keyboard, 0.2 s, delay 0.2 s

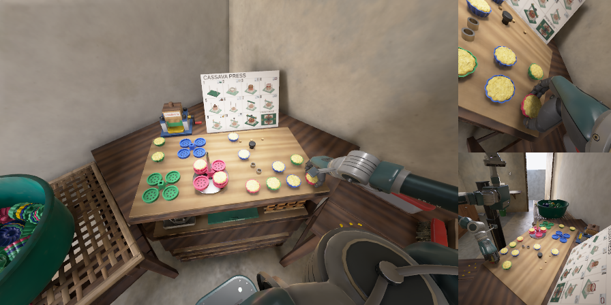R 336 515 353, 10 99 0, -6 0 100, 51, tips 15 12 124, 24 77 126, 6 79 125, -10 40 66, -21 39 60. Base. Head -28 46. Camera 554, 0 72 69, 100 0 0

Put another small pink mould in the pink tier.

> a2 r5 x18 thumb 0 1 0 index 0 -2 -1 middle 0 -2 -1 ring 0 0 -2 little 0 1 -2
